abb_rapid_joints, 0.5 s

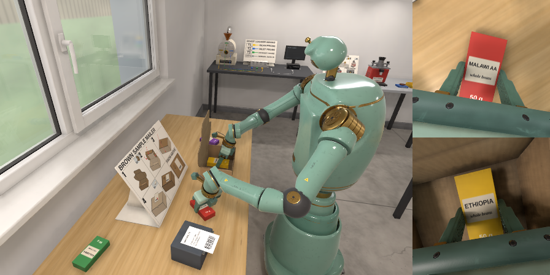R joints 54 15 -67 90 62 -106 98, 522 -48 29, 34 -1 -94, -2 -100 0, 53. L joints 47 47 -48 86 86 -80 4, 548 292 21, 24 -24 -94, -70 -71 0, 53. Torso joints 286. Base. Camera 420 1069 785, 14 -87 -48, -99 -17 3
T_ROB_R: MoveAbsJ [54.3,14.9,-67.2,90.2,62.2,-106.2,98.1], vmax, fine, tool0;
T_ROB_R: g_MoveTo 52.7;
T_ROB_L: MoveAbsJ [46.5,46.6,-48.3,86.4,85.6,-79.6,4.4], vmax, fine, tool0;
T_ROB_L: g_MoveTo 53.1;
Set_torso [286.1];
Set_base [0.0,0.0,0.0];

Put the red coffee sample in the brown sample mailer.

T_ROB_R: MoveAbsJ [53.4,14.9,-67.8,89.2,60.0,-103.5,97.0], vmax, fine, tool0;
T_ROB_R: g_MoveTo 64.7;
T_ROB_L: MoveAbsJ [46.6,46.6,-48.4,86.3,85.5,-79.7,4.3], vmax, fine, tool0;
T_ROB_L: g_MoveTo 42.7;
Set_base [0.0,0.1,0.0];
